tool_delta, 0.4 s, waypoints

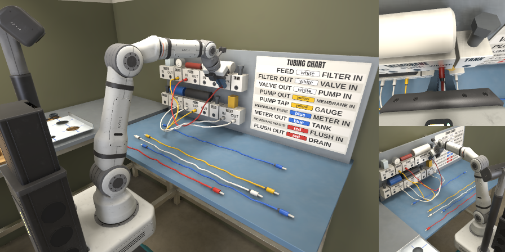R 155 269 1102, 40 80 46, 75 0 -66, 13. Camera 531, -1 40 92, 100 2 0

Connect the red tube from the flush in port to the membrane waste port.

R500500500500500500515
